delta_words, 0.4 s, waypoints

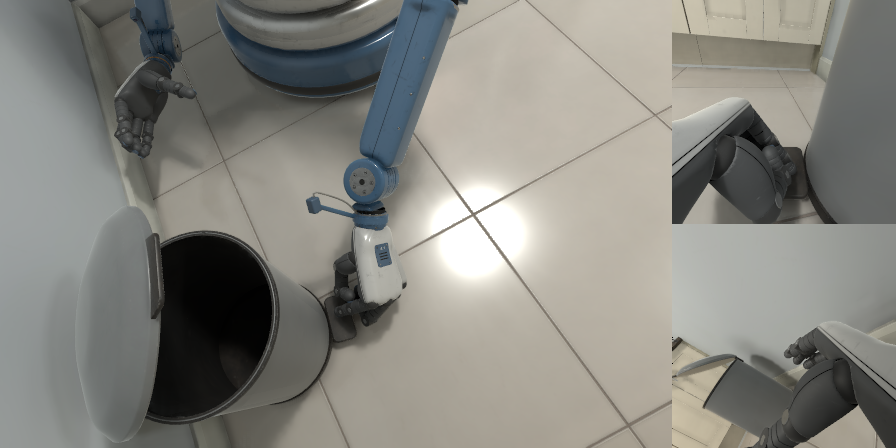R -506 603 515, 68 -10 -72, -73 -1 -68, 136, tips 21 -15 175, 30 148 177, 6 149 178, -18 150 173, -40 147 146. L -136 771 114, -54 75 -38, -51 6 86, 0, tips 30 -62 114, 26 -62 175, 9 -62 106, -14 -57 94, -32 -55 85. Camera 813, -18 92 36, 98 19 0

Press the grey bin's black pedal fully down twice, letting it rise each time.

R right 0t500500500 L down 26 away 7 tipaway 1 tipright 1t500500500i498491502m500500500r500501501l500500500
